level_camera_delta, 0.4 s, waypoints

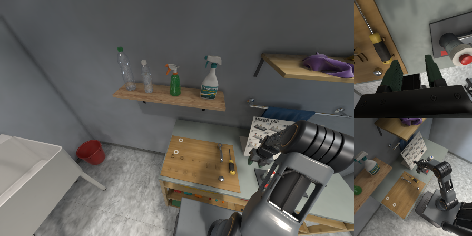R 466 677 340, 0 100 0, 96 0 -29, 46. Base. Camera 808, 0 68 74, 100 0 0

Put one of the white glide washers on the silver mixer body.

R344523549500505500501
